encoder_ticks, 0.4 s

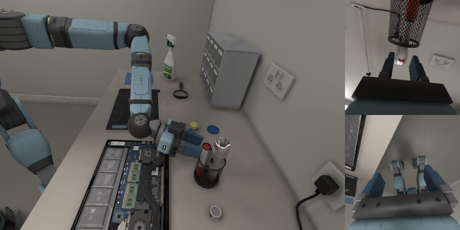R joints 94 15 -82 100 -85 98 -95, 511 16 245, 0 0 -100, 0 -100 0, 94. L joints 88 60 -111 98 -3 -67 -70, 720 511 131, 85 50 -18, -50 86 0, 38. Torso joints 218. Camera 882 202 487, -52 61 -60, 72 69 8
3114,2222,1110,3188,1082,3160,972,94,3049,2735,781,3165,2016,1287,1256,38,218

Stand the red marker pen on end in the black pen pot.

3113,2223,1109,3188,1080,3159,972,94,3094,2785,789,3296,2043,1210,1205,94,219
